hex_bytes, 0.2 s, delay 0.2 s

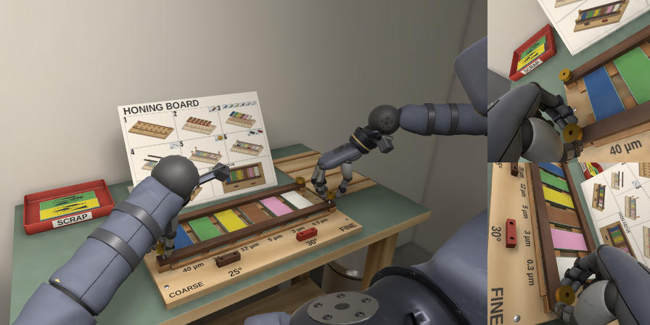R 227 440 783, 0 100 0, -99 0 10, 20, tips 15 28 124, 21 63 125, 4 63 125, -12 57 122, -27 59 109. L -158 439 565, 0 100 0, 64 0 -77, 20, tips 14 -28 124, 22 -63 126, 4 -63 126, -13 -57 122, -28 -58 110. Base. Camera 496, 0 41 91, 100 -1 0

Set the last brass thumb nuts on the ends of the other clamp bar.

800800800800800800F2A800800800800800800800800800800800800800800800800800800800800800F1E800800800800800800800800800800800800800800800800800800
